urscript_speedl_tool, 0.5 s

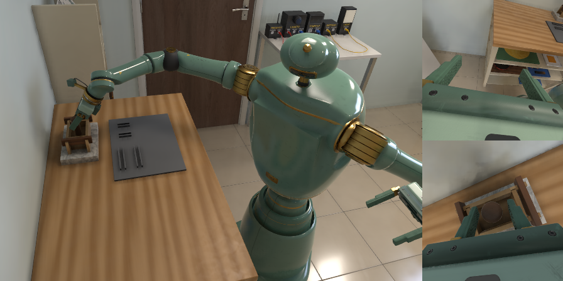R -465 756 1039, -59 81 -6, -9 1 100, 54. L 481 666 550, -86 48 -17, -18 2 98, 110. Base. Camera 1728, 4 62 79, 100 -6 0

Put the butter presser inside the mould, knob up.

speedl(in_tool([0.019, 0.000, -0.114, 0.00, 0.00, 0.00]), a=5) # right
rq_move(129) # right
speedl(in_tool([0.000, 0.000, 0.000, 0.00, 0.00, 0.00]), a=5) # left
rq_move(0) # left
set_base([0.000, 0.000, 0.000])
